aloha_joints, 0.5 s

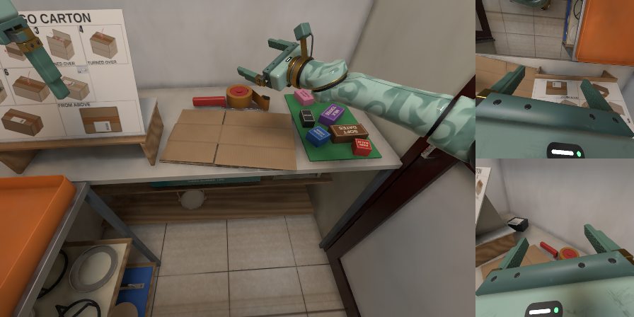R joints 91 24 -89 71 -18 -1 -97, 728 3 275, 68 73 -7, 70 -63 33, 110. L joints -4 138 14 102 164 -94 47, 433 372 336, 0 0 -100, 0 100 0, 110. Torso joints 297. Base. Head 5 49. Camera 161 7 510, 66 6 -75, 9 -100 0
[-0.065, 2.410, 0.252, 1.774, 2.862, -1.647, 0.826, 1.00, 1.584, 0.413, -1.546, 1.242, -0.314, -0.020, -1.699, 1.00, 0.297, 0.000, 0.000, 0.000, 0.086, 0.847]

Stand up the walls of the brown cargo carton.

[-0.067, 2.411, 0.252, 1.774, 2.862, -1.647, 0.825, 1.00, 1.546, 0.401, -1.445, 1.279, 0.515, -0.576, -1.167, 1.00, 0.297, 0.000, 0.000, 0.000, 0.086, 0.847]
